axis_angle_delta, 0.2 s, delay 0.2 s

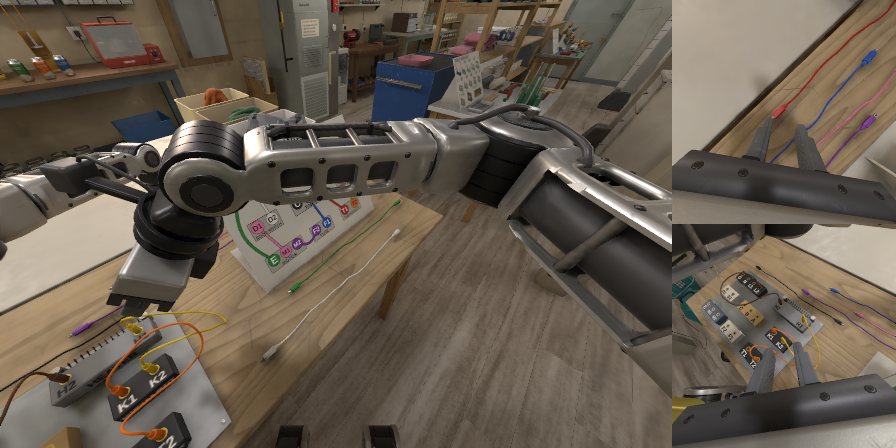R 255 239 1041, -14 65 -75, 98 20 -1, 26. L 615 400 866, 33 -6 -94, -17 -99 1, 32. Base. Head 0 45. Camera 122 0 1295, 71 0 -71, 0 -100 0

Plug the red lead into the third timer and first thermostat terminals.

right position: 0.0 0.0 0.0
left position: 1.7 -0.1 -3.9; rotation: 0.20 -0.08 -0.98 1.9
base: 0.0 0.0 0.0
